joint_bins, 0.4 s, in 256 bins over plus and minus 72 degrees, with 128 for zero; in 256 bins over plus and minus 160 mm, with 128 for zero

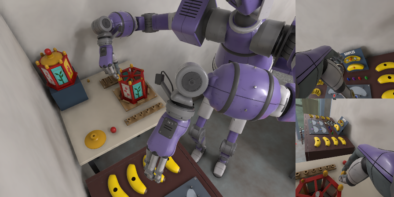R joints -10 59 58 109 103 -85 -21, 330 -429 990, -9 28 -96, 92 40 3, 2, tips 15 35 124, 16 60 126, 7 45 64, -10 42 57. L joints 127 17 -82 83 -115 87 -115, 605 -7 1115, 0 0 -100, -100 0 0, 96, tips 15 12 123, 21 -106 124, 4 -106 125, -13 -107 122. Torso joints 423. Base. Camera 812 148 1632, -50 -43 -75, -58 81 -8

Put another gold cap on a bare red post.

123 119 127 147 139 115 110 0 128 128 128 128 128 128 128 128 128 128 128 128 128 128 128 128 128 128 128 255 128 128 128 128 128 128 128 128 128 128 128 128 128 128 128 128
